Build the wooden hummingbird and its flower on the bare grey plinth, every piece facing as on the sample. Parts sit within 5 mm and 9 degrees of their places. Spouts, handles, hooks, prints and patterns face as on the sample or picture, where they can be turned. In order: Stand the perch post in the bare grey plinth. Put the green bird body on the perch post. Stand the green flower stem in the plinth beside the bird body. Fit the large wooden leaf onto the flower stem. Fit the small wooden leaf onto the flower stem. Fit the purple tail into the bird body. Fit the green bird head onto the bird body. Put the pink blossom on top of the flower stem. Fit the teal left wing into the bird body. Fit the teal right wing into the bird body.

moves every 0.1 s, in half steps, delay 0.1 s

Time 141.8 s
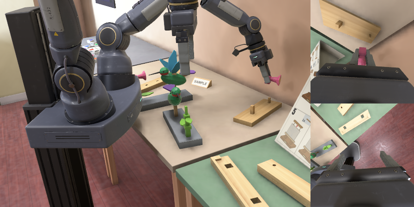C522 R514558447500600500483500401110e439487465 L602622581526594479541509591020e522521588

L477462466504450517500
L477470466504450515500
L475472465505450514500
L475474465505450514500
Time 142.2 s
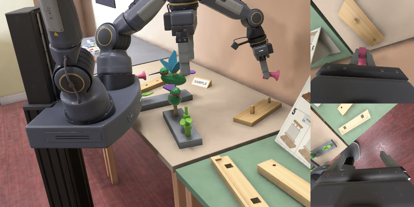C522 R514558447500600500483500401110e439487465 L597615573521597491505509600020e517518573

L475478465505450512500
L476480463506448510500e478510431
L474480463508448508500
L475480465509450506500
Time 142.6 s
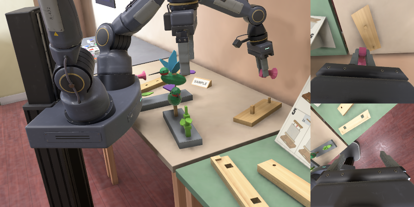C522 R514558447500600500483500401110e439487465 L592611566515599502468503595020e513519559

L475482465509448504500
L474486465509448504500
L474486463510448502500
L474486463512450501500
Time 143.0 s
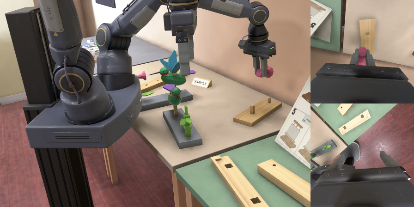C522 R514558447500600500483500401110e439487465 L587608558509599513435496576020e508522548

L474486463513450499500
L474486463513450497500
L474488461513450497500
L471488458514448495500e486538457
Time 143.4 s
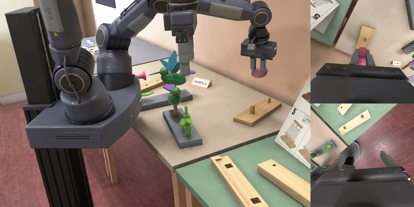C522 R514558447500600500483500401110e439487465 L582605549503597525412491547020e504528539

L471490458514450493500
L470490456516452492500
L468490453516452492500
L465488448517450490500
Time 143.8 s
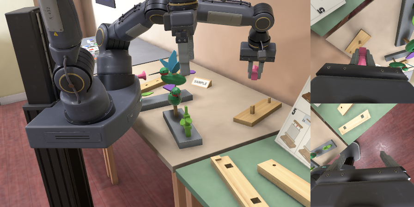C522 R514558446500600500483500401110e439487465 L576603539498593537401493512020e501535531

L467490449515456489500
L468492447515460489500
L471494456510472492500
L479496468505486495500
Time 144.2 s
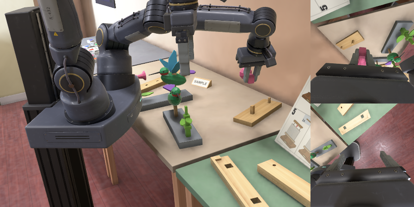C522 R514558446500600500483500401110e439487465 L569601528493589545401500484020e499541528

L486498482
hold
hold
hold
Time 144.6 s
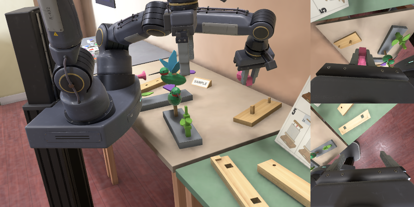C522 R514558447500600500483500401110e439487465 L568601526493589545402501483020e499542527

hold
hold
hold
L499498504
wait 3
B497500500
B487498500
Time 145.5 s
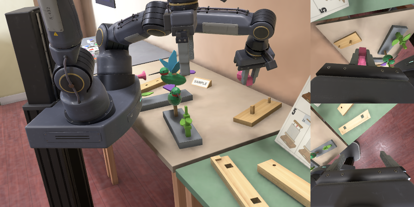C522 R514558446500600500483500401110e438487465 L568601526493589545402501483020e498542527

B473496500
B459494501
L491494502500500498500 B448493501
B441492501
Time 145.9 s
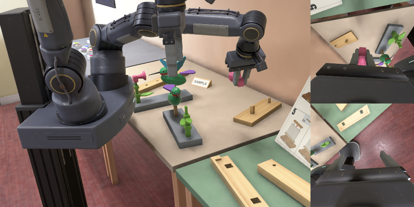C522 R502558447500600500483500401110e422487465 L555601526493589545402501482020e482541527

B439492500
B439492500
B443493501
B452494501
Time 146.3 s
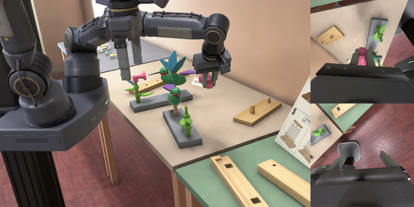C522 R475558448500600500484500401110e397487466 L529601528493589545402501482020e457542528

B463495500
B476497500
B489498500
hold
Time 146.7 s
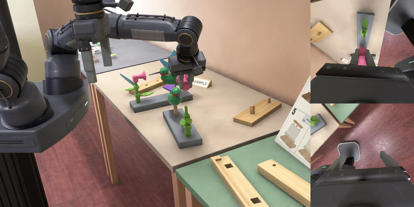C522 R461558449500600500484500401110e386487467 L514601528493589545402501482020e446542529

hold
hold
hold
hold
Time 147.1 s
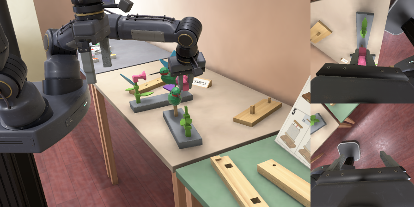C522 R462558449500600500484500401110e386487466 L515602528493589545402501482020e446542529

hold
hold
L497510503
L497522505
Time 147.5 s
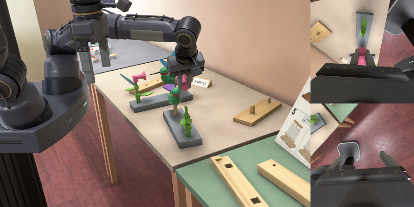C522 R462558449500600500484500401110e386487466 L515601528493589545402501482020e446542529

L497542505
L497552503
L497548503
L497532503
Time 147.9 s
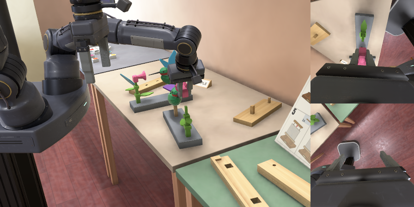C522 R462558449500600500484500401110e386487466 L515611529493589545402501482020e446546527

L500516502498498501500
L500504502
hold
hold
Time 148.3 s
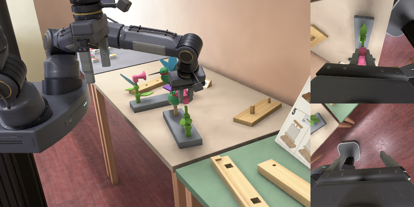C522 R462558449500600500484500401110e386487466 L515614529491589544402500481020e447547528

hold
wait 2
L498504501
L498510501500502498500
L498514501
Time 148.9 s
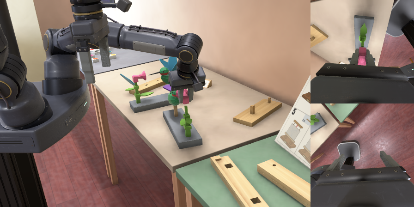C522 R462558449500600500484500401110e386487466 L515614529492589545402500481020e446547527

L500516502
L500516502
L500512502
L498506501
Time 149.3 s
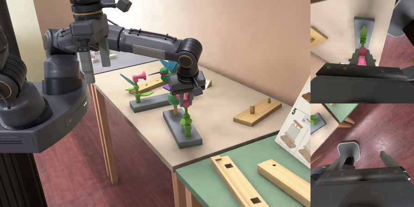C522 R462558449500600500484500401110e386487466 L515618529493589545402501482020e447549527

hold
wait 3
L497504503498498500500
L497506503498498501500
L499512504
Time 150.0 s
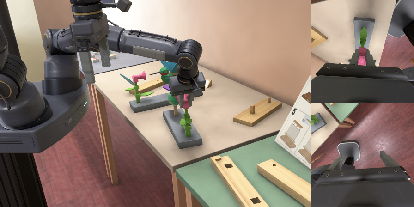C522 R462558449500600500484500401110e386487466 L515618529492589544402501481020e447549527

L499520504
L499520504
L500516502500498502500
L500512502
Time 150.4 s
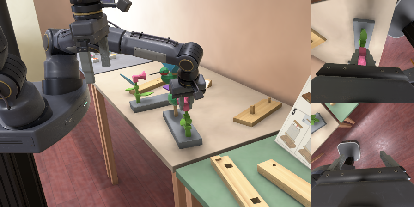C522 R462558449500600500484500401110e386487466 L515621529492589544402500481020e448551528

hold
L497510503498500500500
L497508503
L497506503500502500500
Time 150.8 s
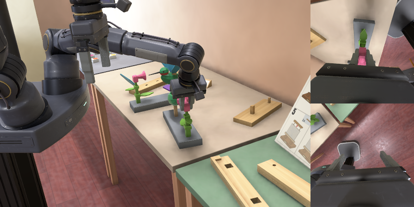C522 R462558449500600500484500401110e386487466 L515621528491589544402500481020e448551528

L497504503
L497502503
hold
hold
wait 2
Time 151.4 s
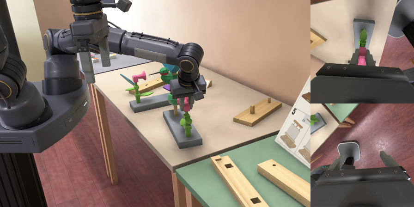C522 R462558449500600500484500401110e386487466 L515621528491589545402500482020e448551527

L498498501
hold
hold
hold
L499498504500500500524
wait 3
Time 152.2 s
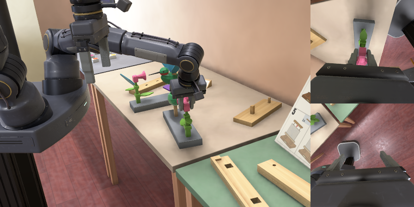C522 R462558449500600500484500401110e386487466 L515621529491589545402500482041e448551528

hold
hold
L498496501
L498486500500500498500
L499470496
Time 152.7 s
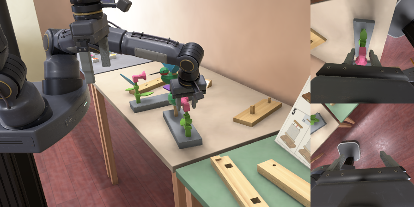C522 R462558449500600500484500401110e386487466 L515620528492589545402500482044e448550527

L498448493
L498432501
L494426525
L491432555498502500500
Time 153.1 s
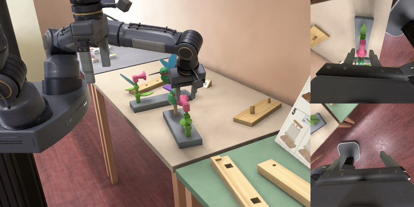C522 R462558448500600500484500401110e386487466 L515607529492589545402501482044e446543529

L484444583496504499500
L481458604494508499500e458432504
L479472614493510496500e460434511
L480480619491514496500e466434521
